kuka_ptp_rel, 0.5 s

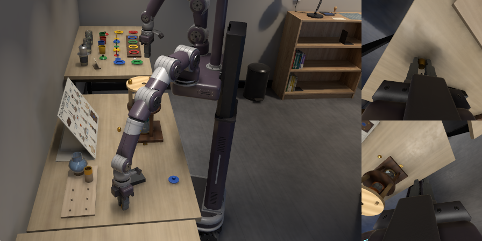R joints 6 2 33 114 0 31 -2, 353 -219 361, 0 0 -100, -6 -100 0, 13. L joints 70 89 21 38 -1 33 -19, 221 633 16, -1 0 -100, 77 -64 0, 21. Torso joints 809. Base. Camera -154 1650 1103, 13 -84 -52, -98 -18 6

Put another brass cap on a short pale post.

R: PTP_REL {A1 0.19, A2 0.03, A3 0.02, A4 -0.02, A5 0.08, A6 -0.03, A7 -0.26}
L: PTP_REL {A1 -1.89, A2 -30.16, A3 14.38, A4 23.99, A5 -0.19, A6 -8.25, A7 2.10}
L: GRIP(11.3)
